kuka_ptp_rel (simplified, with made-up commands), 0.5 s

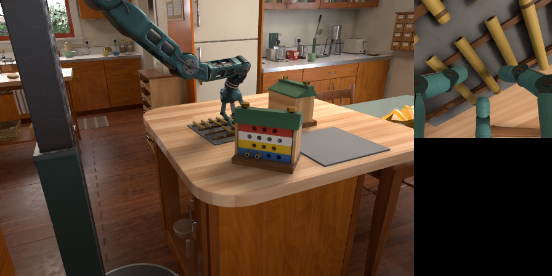R joints -11 41 51 26 -102 71, 573 108 965, 12 -19 -98, 53 -82 22, 43, tips 0 -30 153, 26 15 153, -26 15 153. Torso joints 834. Base. Camera -23 -971 1377, 36 86 -37, 92 -40 -3

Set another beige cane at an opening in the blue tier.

PTP_REL {A1 0.10, A2 0.81, A3 -5.22, A4 -0.36, A5 3.80, A6 -1.65}
GRIP(34.1)
SET_thumb({thumb_x 0.0, thumb_y 5.0, thumb_z 0.0})
SET_index({index_x -4.9, index_y -3.2, index_z -0.3})
SET_middle({middle_x 5.2, middle_y -2.9, middle_z 0.1})
